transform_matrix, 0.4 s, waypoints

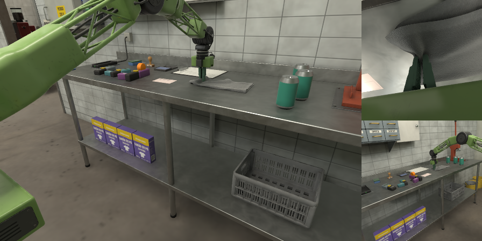R 1123 14 886, 0 0 -100, 5 -100 0, 8. Camera 81 -566 1210, 74 52 -42, 56 -83 -3
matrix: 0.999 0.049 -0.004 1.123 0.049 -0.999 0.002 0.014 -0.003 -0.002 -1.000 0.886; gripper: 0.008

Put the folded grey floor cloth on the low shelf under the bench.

matrix: 0.975 -0.224 0.002 1.094 -0.224 -0.975 0.004 -0.035 0.001 -0.005 -1.000 1.039; gripper: 0.004
